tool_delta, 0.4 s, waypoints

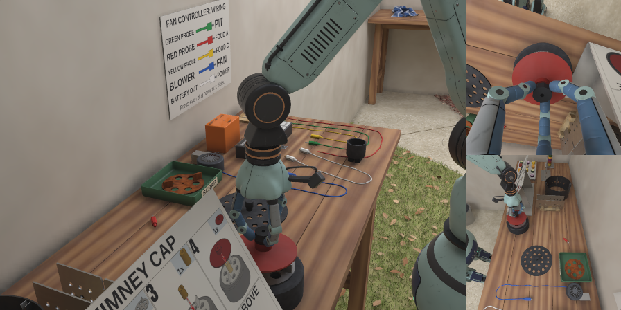R 38 486 704, -1 100 0, -65 0 -76, 27, tips 0 -23 147, 18 9 146, -17 13 147. Base. Camera 618, -2 42 91, 100 4 0

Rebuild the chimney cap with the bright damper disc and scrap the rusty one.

R500499500500500519484t500519491i475490486m521480485 B500500500
